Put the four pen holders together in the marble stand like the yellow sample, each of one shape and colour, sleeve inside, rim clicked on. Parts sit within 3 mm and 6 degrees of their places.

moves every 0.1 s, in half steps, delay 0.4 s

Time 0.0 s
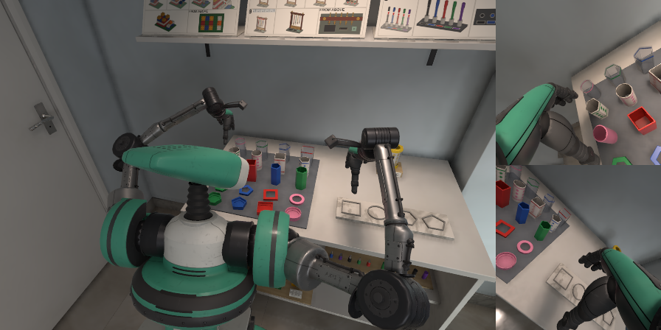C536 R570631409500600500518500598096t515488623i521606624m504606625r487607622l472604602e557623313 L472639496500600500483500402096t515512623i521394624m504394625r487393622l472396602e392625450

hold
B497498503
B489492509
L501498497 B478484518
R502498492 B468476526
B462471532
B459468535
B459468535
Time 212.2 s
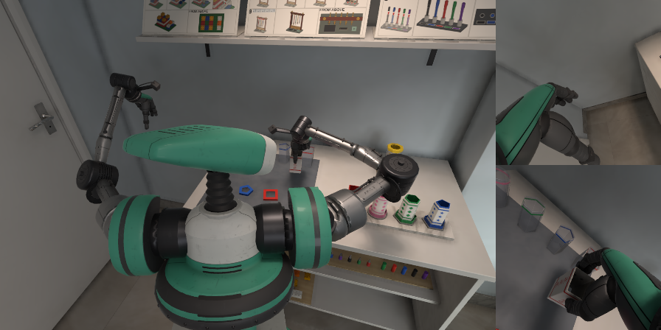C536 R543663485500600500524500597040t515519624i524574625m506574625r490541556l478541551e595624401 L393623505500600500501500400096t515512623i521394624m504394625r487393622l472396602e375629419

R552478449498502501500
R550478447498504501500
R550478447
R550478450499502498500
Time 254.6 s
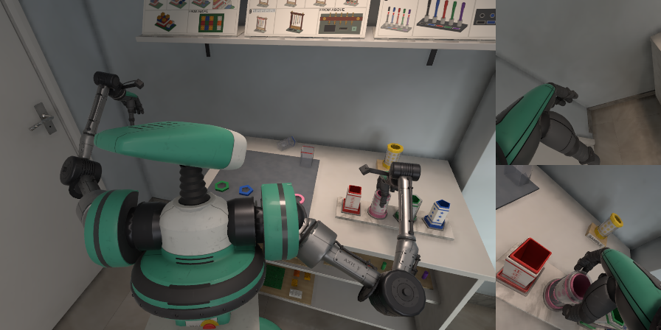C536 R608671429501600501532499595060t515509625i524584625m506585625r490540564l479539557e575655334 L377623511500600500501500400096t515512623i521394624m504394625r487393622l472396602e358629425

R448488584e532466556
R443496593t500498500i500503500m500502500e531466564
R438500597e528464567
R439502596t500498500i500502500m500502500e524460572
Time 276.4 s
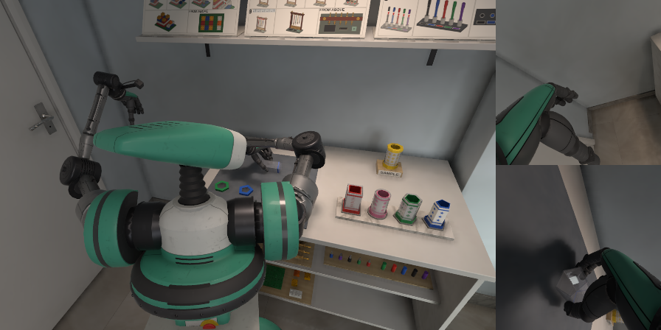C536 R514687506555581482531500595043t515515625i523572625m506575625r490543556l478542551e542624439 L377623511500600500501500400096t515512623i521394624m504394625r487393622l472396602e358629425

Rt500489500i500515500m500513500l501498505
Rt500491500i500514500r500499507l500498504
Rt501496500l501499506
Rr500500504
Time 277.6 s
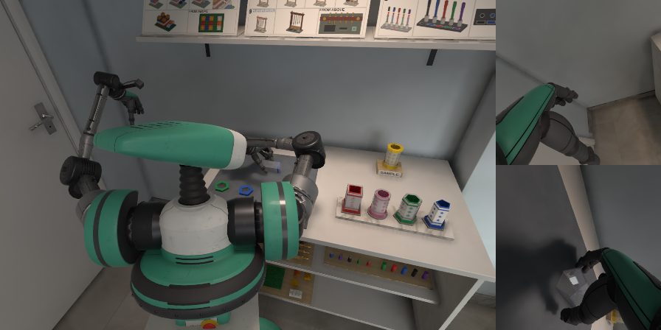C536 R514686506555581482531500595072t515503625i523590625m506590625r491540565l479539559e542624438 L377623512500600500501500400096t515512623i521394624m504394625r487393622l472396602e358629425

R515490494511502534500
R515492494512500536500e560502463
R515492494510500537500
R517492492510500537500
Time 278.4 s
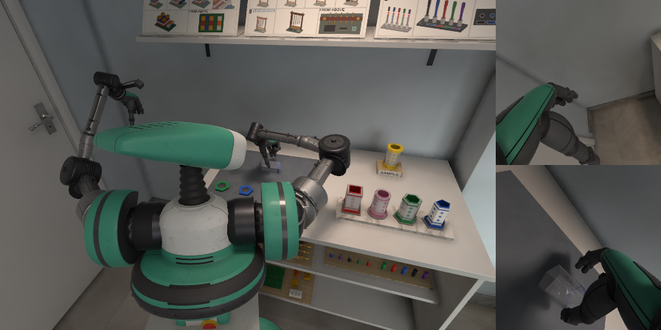C536 R517678505523597493531500595072t515503625i523590625m506590625r490540566l479539560e561622427 L377623512500600500501500400096t515512623i521394624m504394625r487393622l472396602e358629425

R517496492510500537500
R518496494512500536500
R518498491510500537500
R517496492510502537500
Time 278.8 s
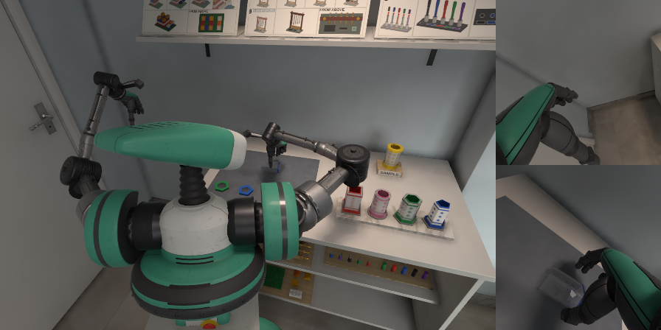C536 R520677504497600502531499595072t515503625i523590625m506590625r490540566l479539560e572626417 L377623511500600500501500400096t515512623i521394624m504394625r487393622l472396602e358629425

R517498492510502537500
R517498492512500536500
R515496494510500533500
R515498494510500530500
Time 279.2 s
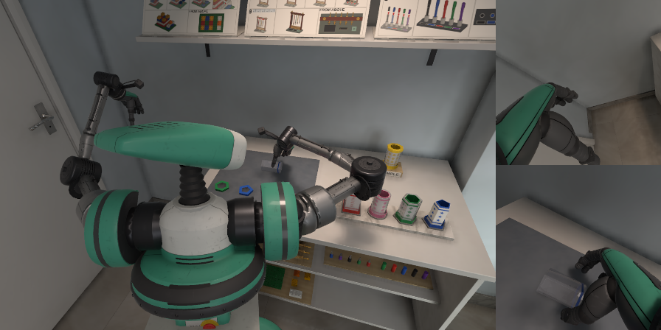C536 R522677503471595510531500595072t515503625i523590625m506590625r491540566l479539560e580630406 L377623511500600500501500400096t515512623i521394624m504394625r487393622l472396602e358629425

R512498496508500524500
R508500497506500518500
R504500499503500510500
hold
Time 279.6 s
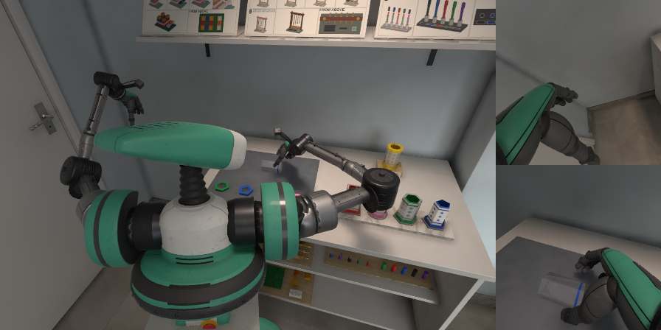C536 R525676501449584517532500595072t515503625i523590625m506590625r490540566l479539560e585632396 L377623511500600500501500400096t515512623i521394624m504394625r487393622l472396602e358629425

hold
hold
hold
hold
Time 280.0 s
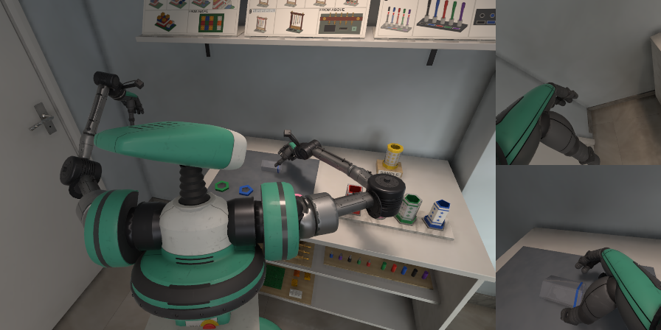C536 R526676501438575521532500595072t515503625i523590625m506590625r490540566l479539560e586633392 L377623511500600500501500400096t515512623i521394624m504394625r487393622l472396602e358629425

R499498498
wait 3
R498516501
R496532505
R495540506
R492536506
R491532504e495500514
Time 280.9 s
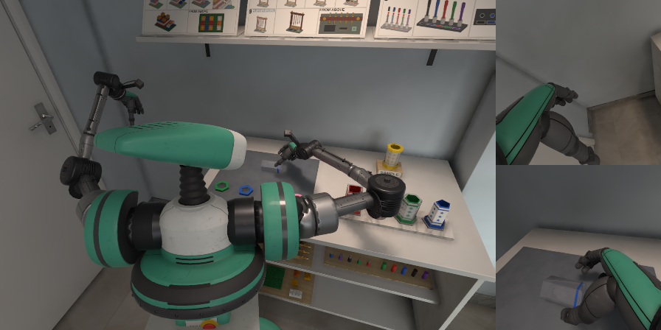C536 R526675501438575521532500595072t515503625i523590625m506590625r490540566l479539560e586633391 L377623511500600500501500400096t515512623i521394624m504394625r487393622l472396602e358629425

R491528502
R493514500500500500500
hold
hold
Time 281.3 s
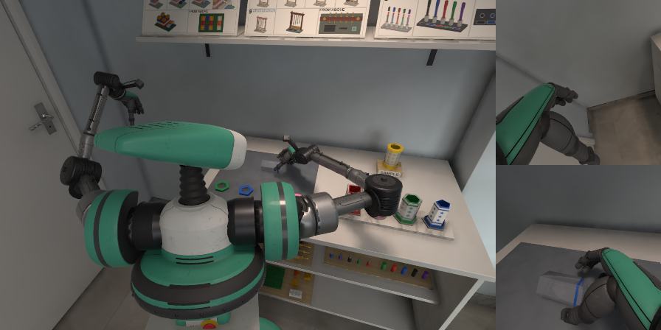C536 R525683502438575521532500595072t515503625i523590625m506590625r490540566l479539560e585635394 L377623512500600500501500400096t515512623i521394624m504394625r487393622l472396602e358629425

Rt500502500i500498500m500497500
Rt500504500i500495500m500495500
Rm500495500
R500500500t500504500i500495500m500495500
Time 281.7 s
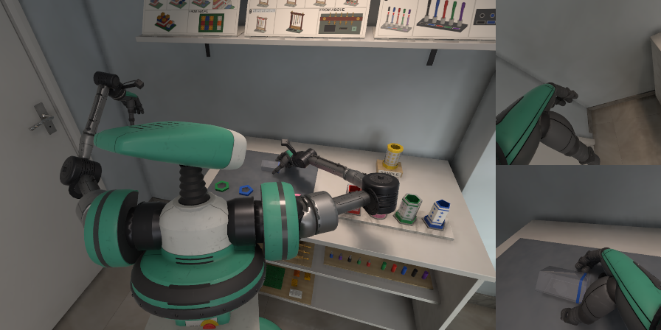C536 R524686502438575521532500595072t515503625i523590625m506590625r491540566l479539560e585635395 L377623512500600500501500400096t515512623i521394624m504394625r487393622l472396602e358629425

Rt500504500i500495500m500495500
Ri500495500m500495500
Rt500504500i500495500m500495500
Rt500504500i500495500m500495500
Rt500504500i500495500m500495500
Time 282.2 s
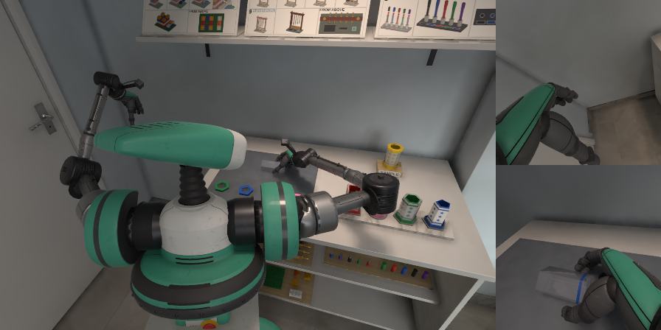C536 R524686503438575521532500595063t515507625i523585625m506585625r490540566l479539560e585635395 L377623511500600500501500400096t515512623i521394624m504394625r487393622l472396602e358629425

Rt500504500i500495500m500495500
Rt500504500i500495500m500495500
Rt500499500i501500500m500495500
Ri500501500m500495500
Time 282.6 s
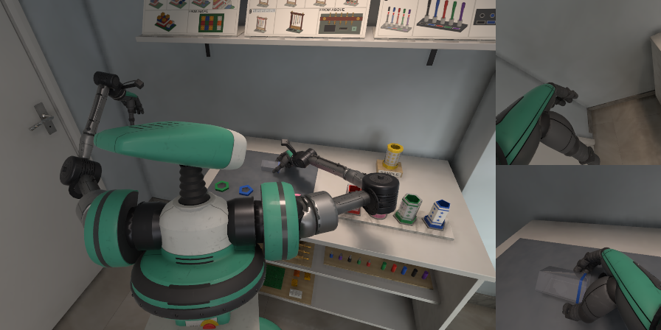C536 R524687503438575521532500595053t515511625i523579625m506579626r490540566l479539560e585635395 L377623511500600500501500400096t515512623i521394624m504394625r487393622l472396602e358629425

Rt500503500i500498500m500499500
Rt500509499i499495499m500498499r500500499l500500499
Rt500514498i499493499m500497498r500500497l501500497
R502496499t501513498m500495498
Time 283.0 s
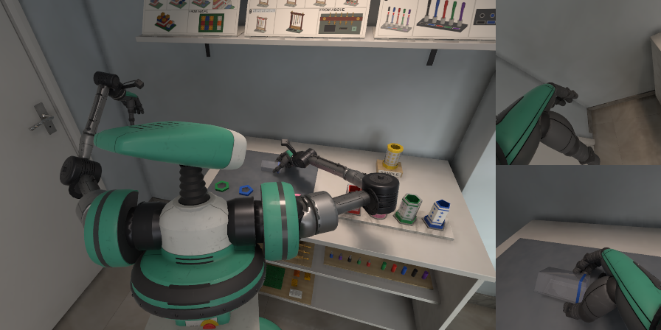C536 R524687503438575521532500595047t515513625i524576626m506573626r490540566l479539560e585635395 L377623512500600500501500400096t515512623i521394624m504394625r487393622l472396602e358629425

R502486499t501513498i500493499m500494498r500500497
R500474500t501512499r499500497l501500497
R502466499499500498500i500492499
R505466496497500492500r500500497
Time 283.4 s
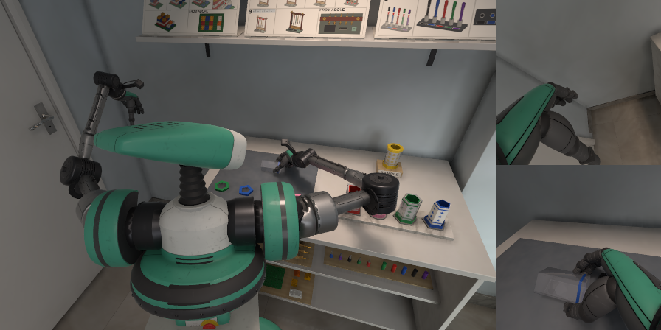C536 R524687503438575521532500595045t515514624i523576625m506573625r491540565l479539559e585635395 L377623512500600500501500400096t515512623i521394624m504394625r487393622l472396602e358629425

R505474496492502486500i499493499r500501497l500500498
R503482498489502478500
R502488496486504471500
R506488495485504466500t502513499r500501498l500501498
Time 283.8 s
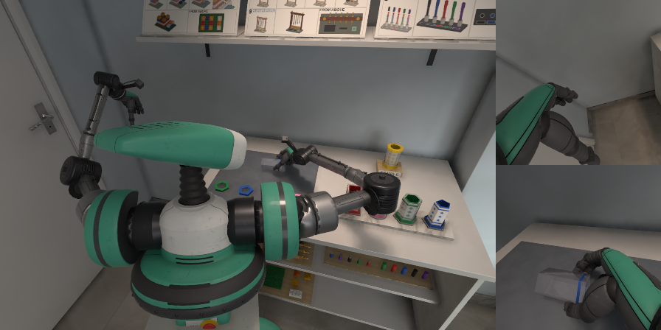C536 R524682502438576521532500595044t515514624i524575625m506572625r490540561l479539555e585634395 L377623512500600500501500400096t515512623i521394624m504394625r487393622l472396602e358629425

R506488495485504466500
R508488494485506466500
R508488494484506465500r499501499l500501499
R506488495484504465500e479478538
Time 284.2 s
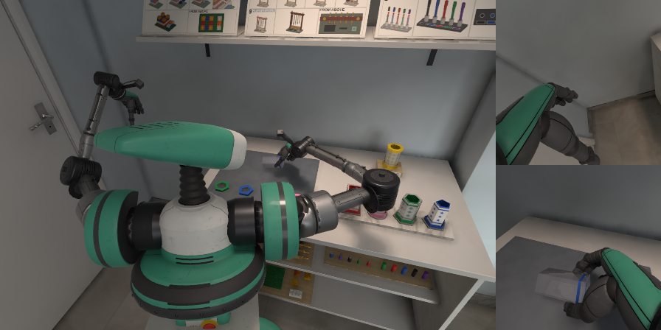C536 R526679501450585515534503594044t515514624i524575625m506572625r490541558l479539553e584632397 L377623512500600500501500400096t515512623i521394624m504394625r487393622l472396602e358629425

R506490495484504465500e474476542
R506492495484504465500e473478540
R508492494484504465500
R508490494484506465500
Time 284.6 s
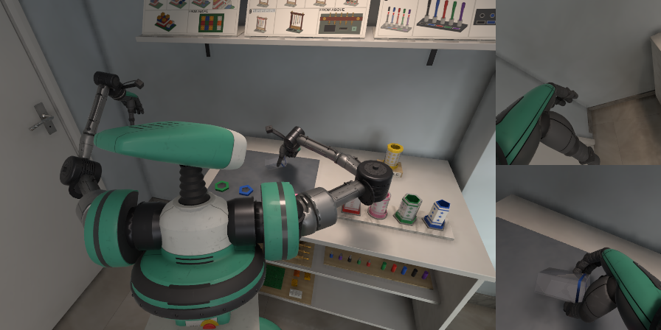C536 R528677500472596506539505592044t515514624i524575625m506572625r490542557l479540551e581630404 L377623511500600500501500400096t515512623i521394624m504394625r487393622l472396602e358629425

R508492494484506465500
R506492495484504465500
R508492497485504466500
R508492497485504466500
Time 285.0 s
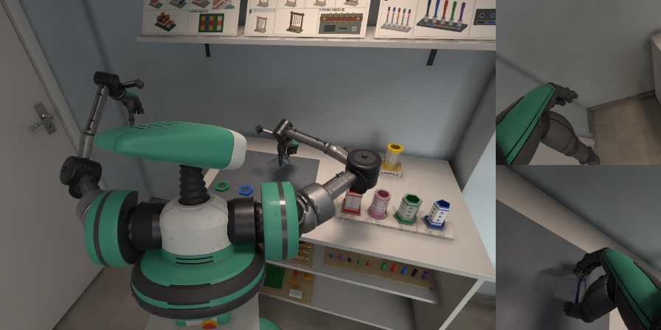C536 R531675498497600494543506590044t515514624i524575625m506572625r490542556l478541551e576625412 L377623512500600500501500400096t515512623i521394624m504394625r487393622l472396602e358629425

R508494494484504465500
R508494494484506465500
R508494494484506465500e457486532
R508496494485504466500e459486528
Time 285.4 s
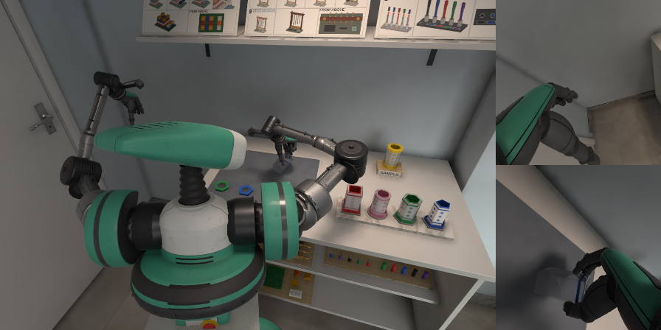C536 R533673497521596482548506587044t515514625i524575625m506572625r490542556l478541551e569622421 L377623512500600500501500400096t515512623i521394624m504394625r487393622l472396602e358629425

R506496495485504466500e459490526
R505498496486504468500e456488525
R505502496488504474500e460484520
R503504498490502480500
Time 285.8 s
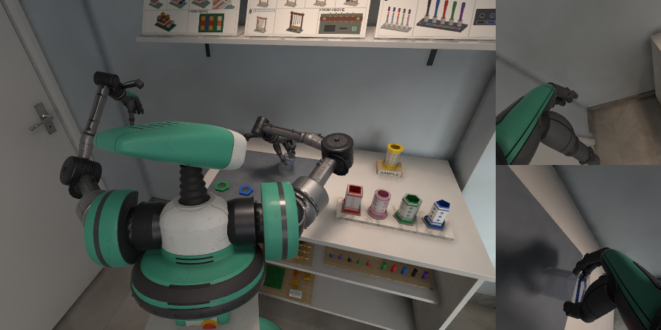C536 R536672495543585469553504585044t516514625i524575625m506572625r490542556l478541551e560620428 L377623512500600500501500400096t515512623i521394624m504394625r487393622l472396602e358629425

R503510498494502489500
R506520495
R505514496502500499500
hold
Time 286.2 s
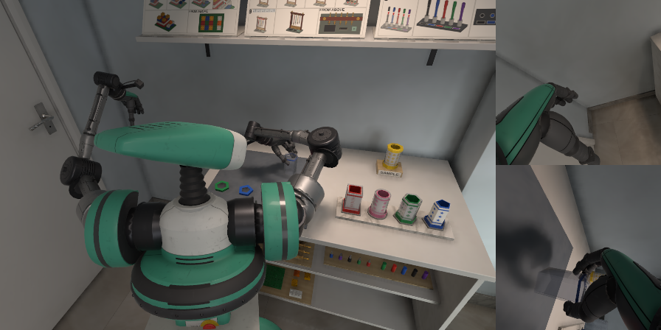C536 R538671494559570459556501583044t516514625i524575625m506572625r490542556l478541551e552617433 L377623511500600500501500400096t515512623i521394624m504394625r487393622l472396602e358629425

R500500500
Rt500513498r500501499l500501500
hold
hold
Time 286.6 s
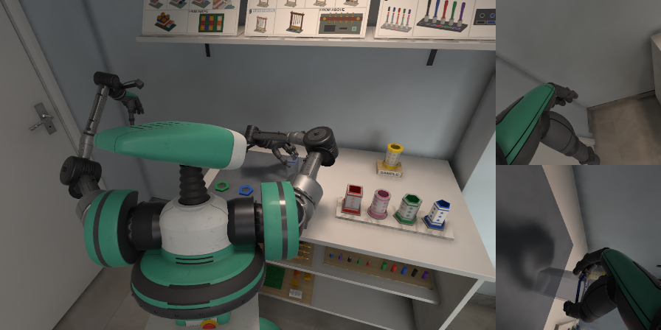C536 R539673493562566457557500582044t516514625i524575625m506572625r490542556l478541551e550618434 L377623512500600500501500400096t515512623i521394624m504394625r487393622l472396602e358629425

R500502500
R499508498
R499512498
R500510500
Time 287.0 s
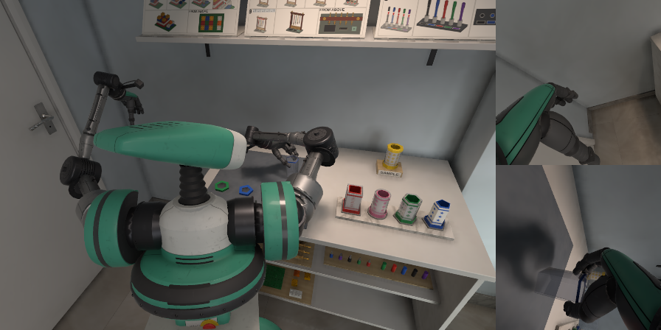C536 R539674494562566458557500582044t515514624i524575625m506572625r490543556l478542551e550618434 L377623512500600500501500400096t515512623i521394624m504394625r487393622l472396602e358629425

R500506500
Rt501509499i500495499m500496499
Rt501503500i500498500m500499500
Rt501500500i500501500m500501500
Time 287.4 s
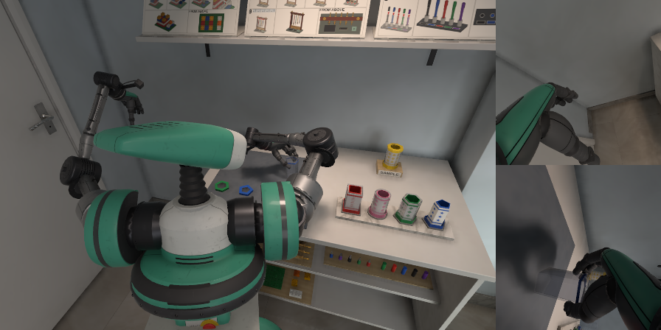C536 R539676494562566458557500582044t515514624i524575625m506572625r490543556l478542551e550619434 L377623512500600500501500400096t515512623i521394624m504394625r487393622l472396602e358629425

Rt500499500i500501500
Rt500498500i500502500m500502500
Rt500498500i500502500m500503500
Rt501495500i500506500m500507500r500499501l500499501
Rt501491500i500511500m500514500r500499502l500500503
Rt500491500i500511500m500514500r500498506l500499504
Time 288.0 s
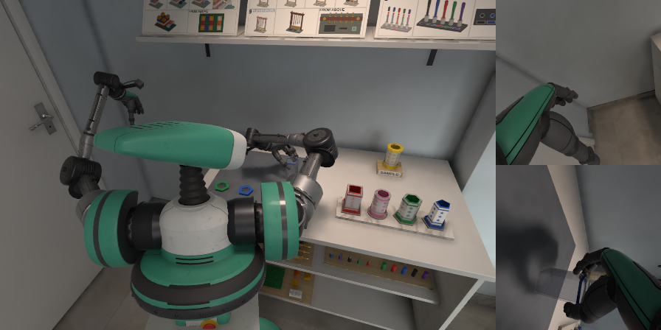C536 R539676494562566458557500582047t515513624i524577625m506573625r490543556l478542551e550619434 L377623511500600500501500400096t515512623i521394624m504394625r487393622l472396602e358629425

Rt500495500i500508500r500499504l501497504
Rr500497505l501498505
Rr500498504l501500503
R500496500l501501503
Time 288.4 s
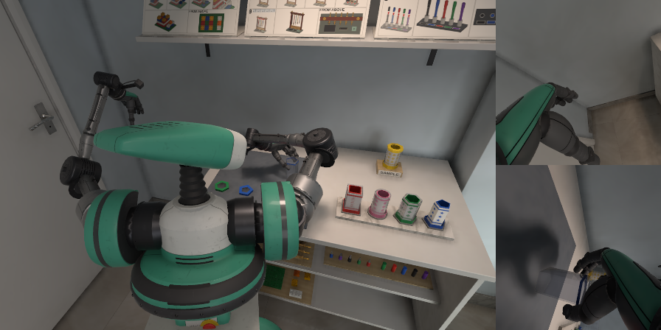C536 R539676494562566458557500582059t515508624i524583626m506581625r490542557l478541552e550619434 L377623512500600500501500400096t515512623i521394624m504394625r487393622l472396602e358629425

R498480501l501500502
R497462502t500503500i500498500m500497500r500501502e498480497
R496448501501498504500t500506500i500496500m500495500e502472493
R497446500504498509500i500496500m500495500e512464483
